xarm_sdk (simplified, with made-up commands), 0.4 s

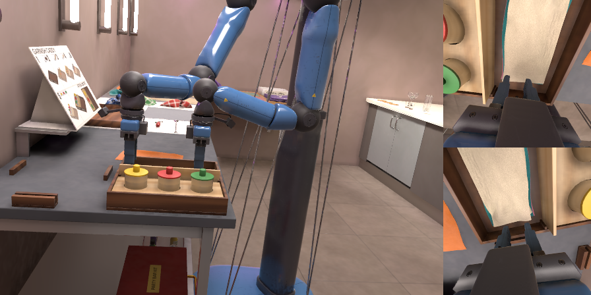R 554 13 926, 0 1 -100, 44 90 0, 32. L 366 102 926, 0 0 -100, -43 -90 0, 32. Base. Camera 895 1104 1286, -50 -83 -26, -87 49 10
right.set_servo_cartesian([554.5, 12.8, 926.1, 179.8, -0.4, 154.0])
right.set_gripper_position(290)
left.set_servo_cartesian([366.5, 101.7, 925.6, 180.0, -0.2, -25.6])
left.set_gripper_position(290)
base.move(0.0, 0.0, 0.0)

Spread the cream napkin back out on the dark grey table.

right.set_servo_cartesian([556.6, 19.0, 906.1, 179.6, -0.5, 154.1])
left.set_servo_cartesian([368.0, 108.0, 904.8, 180.0, -0.1, -25.2])
base.move(-0.1, -0.1, 0.0)
